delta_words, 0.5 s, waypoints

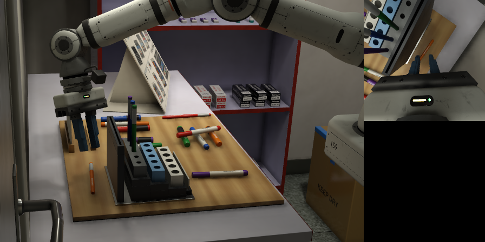R -184 528 1215, 22 94 -26, -65 -5 -75, 23. Base. Camera 630, 2 36 93, 100 -4 0

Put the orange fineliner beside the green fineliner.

R left 11 down 10 away 59 tipnear 3 cw 32 tipright 5 B500500500
